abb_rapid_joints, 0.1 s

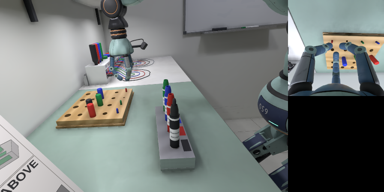R joints 8 38 68 2 64 -69, 585 -84 99, -1 0 -100, 50 87 0, 21, tips 0 -19 146, 16 9 146, -16 10 146. Torso joints 202. Base. Camera 475 514 277, 6 -91 -41, -100 -3 -9
MoveAbsJ [8.1,37.6,68.3,1.7,64.3,-68.6], vmax, fine, tool0;
g_MoveTo 21.4;
Set_thumb [0.0,-18.8,146.3];
Set_index [16.0,9.4,146.1];
Set_middle [-16.2,9.6,146.4];
Set_torso [202.4];
Set_base [0.0,0.0,0.0];

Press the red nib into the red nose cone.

MoveAbsJ [9.2,39.5,66.4,1.7,64.0,-69.7], vmax, fine, tool0;
g_MoveTo 21.8;
Set_thumb [0.0,-19.2,146.4];
Set_index [15.9,9.4,146.1];
Set_middle [-16.6,9.8,146.7];
Set_base [-0.2,-0.1,0.0];
